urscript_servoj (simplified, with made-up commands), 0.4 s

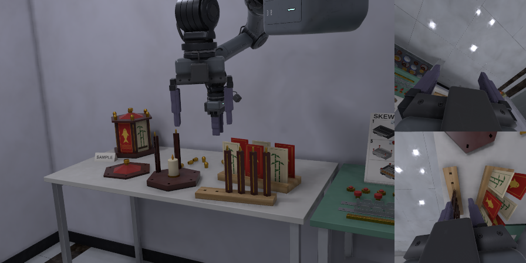R joints -44 56 7 127 -70 -44 139, 170 -374 260, 0 0 -100, -58 -81 0, 38. L joints 115 55 -128 112 -69 7 -147, 440 329 462, 0 0 -100, 94 -34 0, 94. Torso joints 728. Base. Camera 681 1125 628, -27 -94 -23, -96 29 -5
right: servoj([-0.7668, 0.9803, 0.1267, 2.2195, -1.2267, -0.7636, 2.4286])
right: rq_move(152)
left: servoj([2.0134, 0.9643, -2.2384, 1.9597, -1.2075, 0.1187, -2.5582])
left: rq_move(0)
set_torso([0.728])
set_base([0.000, 0.000, 0.0000])

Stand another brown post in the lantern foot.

right: servoj([-0.6815, 0.8675, -0.0729, 2.2349, -1.1856, -0.9426, 2.4578])
left: servoj([2.0131, 0.9643, -2.2380, 1.9594, -1.2063, 0.1191, -2.5582])
set_base([0.000, 0.000, -0.0001])
